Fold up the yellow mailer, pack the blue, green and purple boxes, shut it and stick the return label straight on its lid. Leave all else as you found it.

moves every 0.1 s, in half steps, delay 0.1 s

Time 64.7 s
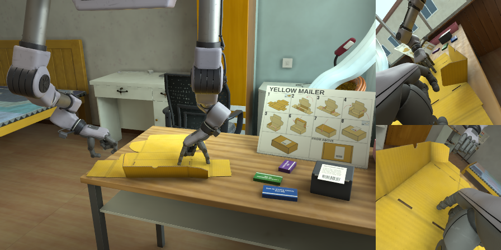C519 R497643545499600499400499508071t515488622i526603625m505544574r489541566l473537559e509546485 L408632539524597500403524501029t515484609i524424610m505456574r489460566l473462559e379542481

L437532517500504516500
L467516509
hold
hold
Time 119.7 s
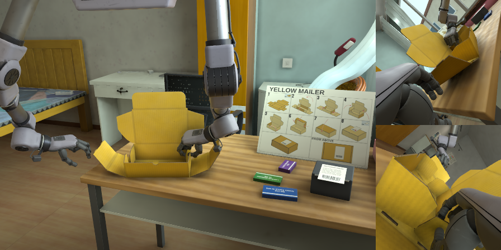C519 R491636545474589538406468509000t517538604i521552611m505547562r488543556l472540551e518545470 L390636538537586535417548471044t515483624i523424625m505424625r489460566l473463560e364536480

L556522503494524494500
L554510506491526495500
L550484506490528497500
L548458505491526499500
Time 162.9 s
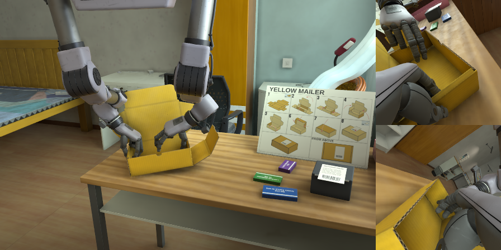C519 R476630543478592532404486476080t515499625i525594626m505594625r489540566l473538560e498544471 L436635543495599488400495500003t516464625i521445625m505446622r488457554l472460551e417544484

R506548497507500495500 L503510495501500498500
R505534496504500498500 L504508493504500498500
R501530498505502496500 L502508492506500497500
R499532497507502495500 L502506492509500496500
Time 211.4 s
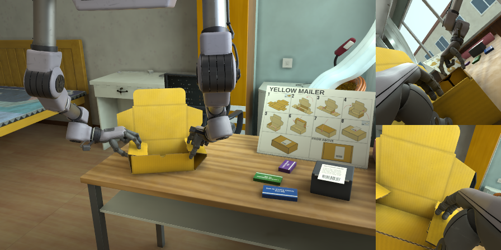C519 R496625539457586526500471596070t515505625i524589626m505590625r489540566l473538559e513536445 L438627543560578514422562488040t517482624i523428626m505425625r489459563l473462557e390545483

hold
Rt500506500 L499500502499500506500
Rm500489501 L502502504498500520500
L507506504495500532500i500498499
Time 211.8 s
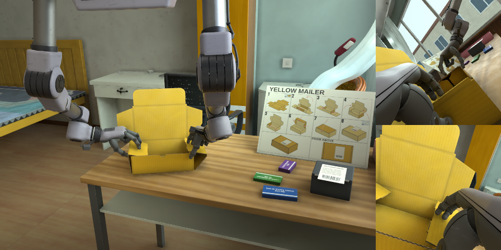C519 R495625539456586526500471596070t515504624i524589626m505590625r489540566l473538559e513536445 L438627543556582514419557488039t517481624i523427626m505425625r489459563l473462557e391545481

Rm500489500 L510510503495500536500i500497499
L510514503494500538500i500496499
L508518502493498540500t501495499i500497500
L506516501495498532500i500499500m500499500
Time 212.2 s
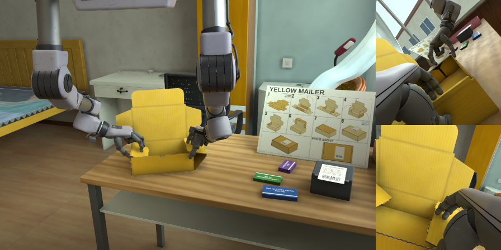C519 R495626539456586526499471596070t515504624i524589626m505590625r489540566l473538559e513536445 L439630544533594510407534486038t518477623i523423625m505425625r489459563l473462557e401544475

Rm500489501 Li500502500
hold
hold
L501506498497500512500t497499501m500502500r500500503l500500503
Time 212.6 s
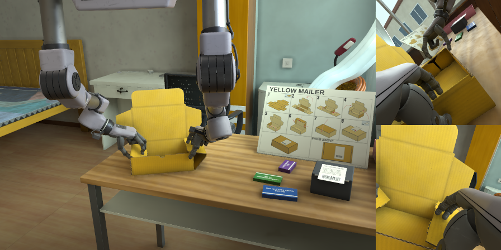C519 R495626539456586526499471596070t515504624i524589626m505590625r489540566l473538559e513536445 L440631544526596509405527485037t518477623i523424625m505424625r489459563l473462557e405544475

L503510499495502525500t498487498i499507499m500508498r500500501l500500501
Rm500489502 L504512500495502529500t500475493i499513498m500514496r500500498l500499498
Rm500488502 L502510501497500529500t503471490i499513498m500513496l500500497
L502510501498500524500t503471490i499512498m500511497r500500497l500500498
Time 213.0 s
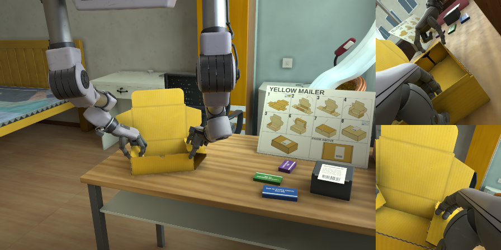C519 R495625539456586526499471596070t515504624i524589626m505590625r489540566l473538559e513536445 L439633544508600506401508486020t516470622i522435624m505435622r489459562l473462556e414543474

L504508500497500517500t503473490i499508498m500508499r500499497l500500498
Lt503473490i500507498l500500498
L506506501499500502500t503475490r500499497l500499498
Lm500506498l500499498
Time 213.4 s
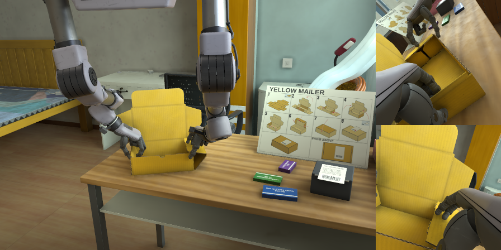C519 R495625539457586526500471596070t515504624i524589626m505590625r489540566l473538559e513536445 L438634544499600505401500486013t516466622i522437623m505437623r488458558l473462554e417543474

L507504500500500500500r500499498l500499498
Rt501506500 Lr500499498l500499498
hold
Ll500499499
Lt504476490
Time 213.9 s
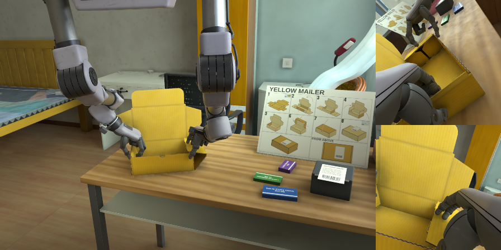C519 R495625539457586526500471596070t515504624i524589626m505590625r489540566l473538559e513536445 L438634544499600505401500486013t516465622i522437623m505437623r488457556l472460551e418543474

Lt500497501i499506500m500507501
Lt501488499i499512495m500512494
L506506501
Lt502483497i499507496m500507495
Lt502483497i500505498
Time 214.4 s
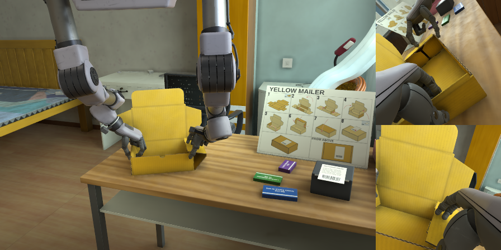C519 R495625539456586526499471596070t515504624i524589626m505590625r489540566l473538559e513536445 L439634544499600505401500486013t516470626i522442622m505442622r488457556l472460551e418543474

Rt500506500 Li500504499
Rm500488501 Lt502484497
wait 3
Lt505471489i499512494m500511493
Lt505470489i499512495
hold
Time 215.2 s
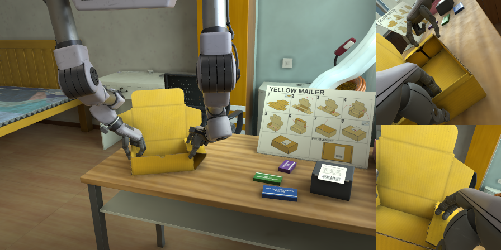C519 R495625539456586526499470596070t515504624i524589626m505589625r489540566l473538559e513536445 L439634544499600505401500486012t516469626i521442622m505442621r488457556l472460551e418543474

Lm500511494
Rt500506501
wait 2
Rt500507500
hold
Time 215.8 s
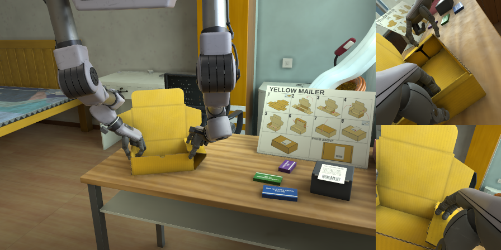C519 R495625539456586526499471596070t515504625i524589626m505590625r489540566l473538559e513536445 L438634544499600505401499486011t516468626i521442622m505442621r488457556l472460551e418543474

hold
L500504500494500494500
L498504499490502490500
L497504501488502489500
L497506501489500491500
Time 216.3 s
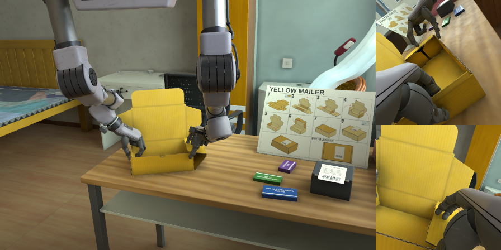C519 R495625539456586526499471596070t515504624i524589626m505589625r489540566l473538559e513536445 L438634544503600501401503487011t516468626i521442622m505442621r488457556l472460551e415544477

L498508499490500494500
L498510499490500497500
L497510501490500497500
L497512501
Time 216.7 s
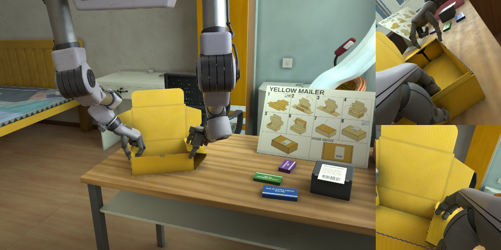C519 R495625539456586526499471596070t515504624i524589626m505590625r489540566l473538559e513536445 L438634544505600495401504488010t516468626i521443622m505442621r488456555l472460551e414544480

L497512501493498496500
hold
hold
Li501495499m500494500
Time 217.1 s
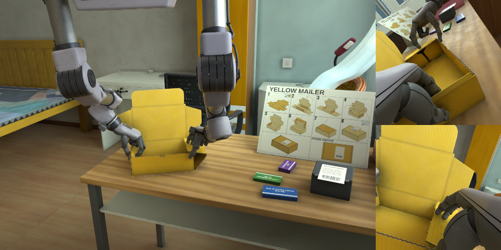C519 R495625539456586526499471596070t515505624i524589626m505590625r489540566l473538559e513536445 L438634544505600494401504488010t516468626i521443622m505443621r488457554l472460551e414544480

Li501493500m500491501
Li501493500m500491502
Li501494501m500493502
L500514500i500498502m500500501
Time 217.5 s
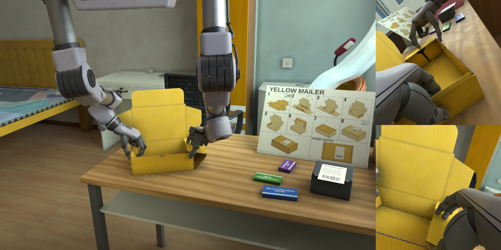C519 R495625539456586526499471596070t515504624i524589626m505590625r489540566l473538559e513536445 L438634544505600495401504488019t516467626i522434622m505433623r488456555l472460551e414544480

Rt500506501 Li500504501m500505500
hold
hold
Rt500506500
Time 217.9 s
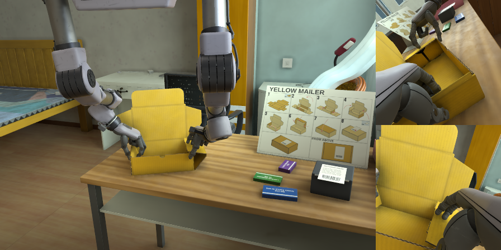C519 R495625539456586526499471596070t515504625i524589626m505590625r489540566l473538559e513536445 L438634544505600495401504488016t516467626i522436624m505435623r488456555l472460551e414544480

hold
hold
L503514499493496500500
L504514500492496507500
L506514501492498509500
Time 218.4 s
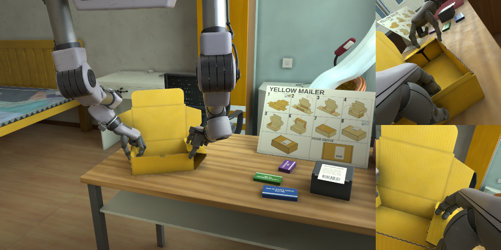C519 R495625539456586526499471596070t515504625i524589626m505590625r489540566l473538559e513536445 L438634544502600494401501488016t516467626i522436623m505436623r488457554l472460551e416544480

Rm500487501 L506514501493498508500
Rt500505500 L507512500494498503500
hold
Rm500487501 Li500502498m500503498
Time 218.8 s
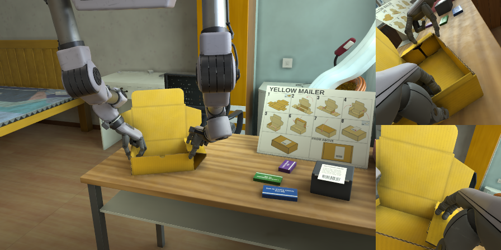C519 R495625539457586526500471596070t515504624i524589626m505589625r489540566l473538559e513536445 L438634544495600493401495488014t516466625i522437623m505437623r488457554l472460551e419543480

Rt500506500m500487501 Li500504498m500505497
Lt502487496i499506500m500507501
L507512500495498497500t504475490i499512495m500512494
Rm500487500 Lm500512494
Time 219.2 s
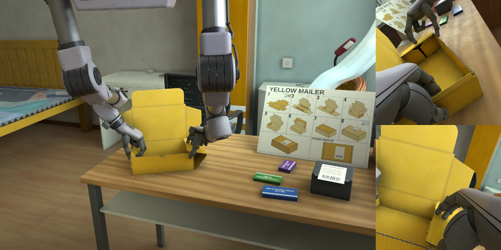C519 R495625539457586526500471596070t515504624i524589626m505589625r489540566l473538559e513536445 L438634544496600493401495488011t516467626i522442622m505441623r488457554l472460551e419544480

Rt500506500 Li499509495
Lm500507496
Rm500488501 Li499506497
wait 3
Rt500507500
hold
hold
L504506498500498496500
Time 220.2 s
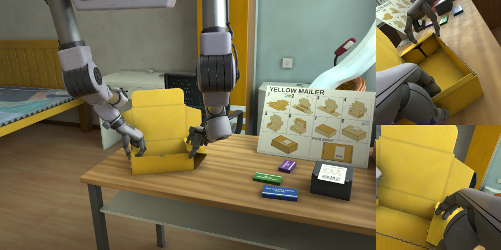C519 R495625539456586526500471596070t515504624i524589626m505589625r489540566l473538559e513536445 L438634544495600492401494488009t517467625i521443620m505443621r488457554l472460551e419544480

L504502498506498494500
L502500497509500492500
L503498495510500490500
Rt500507501 L503496495511498488500
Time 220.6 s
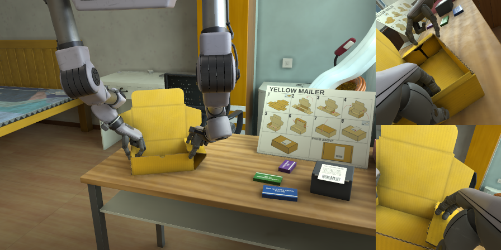C519 R495625539456586526500471596070t515504624i524589626m505589625r489540566l473538559e513536445 L438634544499600499401499488009t517467625i521443621m505442621r488456555l472460551e417543477

L504496498511498488500
L504498498
Rm500488501
Rt501507500
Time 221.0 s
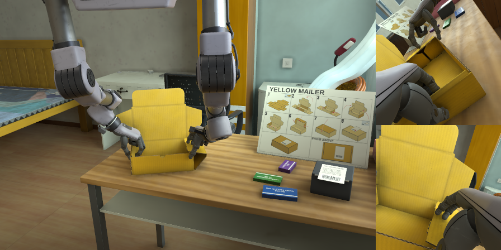C519 R495625539456586526500471596070t515504625i524589626m505590625r489540566l473538559e513536445 L438634544503600504401504487009t517466625i521442621m505442621r488457555l472460551e415543475

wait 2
L504500498510500487500
L500500496517498478500
L500498496517498475500
L502498497509498477500
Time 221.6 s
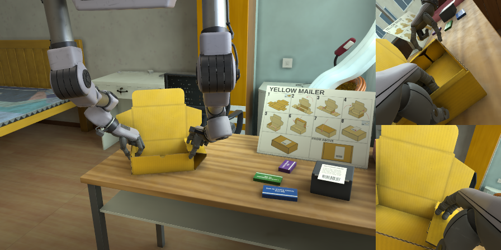C519 R495625539457586526500471596070t515504624i524589626m505590625r489540566l473538559e513536445 L438634544512599511402513487009t517466625i522442621m505442621r488457555l472460551e410543473

Rt501506500 L503500499494500483500
L503502502480504491500
L506502506474506497500
L506504506475504499500
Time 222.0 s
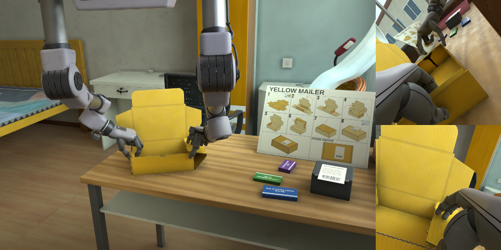C519 R495625539457586526499471596070t515504624i524589626m505590625r489540566l473538559e513536445 L438634544520598505403520488010t516467625i522442621m505442621r488456555l472460551e407545477

L506508506476502502500
L504512505477502503500i500505498m500505497
Rm500487501 L504514505480502502500i500505498m500506497
L501516505485500503500
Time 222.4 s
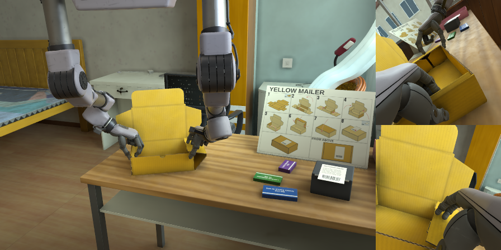C519 R495625539457586526499471596070t515505624i524589626m505590625r489540566l473538559e513536445 L438633544517598493402516488008t515469626i521445620m505445620r488457553l472460551e409545482

L501516505i500504498m500505497
L501514505489498498500
Li500503498m500505497
hold
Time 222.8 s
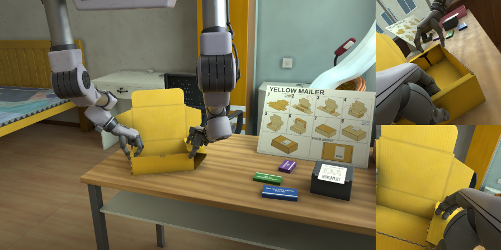C519 R495625539457586526499470596070t515505624i524589626m505590625r489540566l473538559e513536445 L438634544514599490402513488006t516468626i521447619m505447619r488457554l472460551e410545483

Rm500486501
Rt500505501 L502512504492498498500
L502514504491498499500
L504516505490498501500
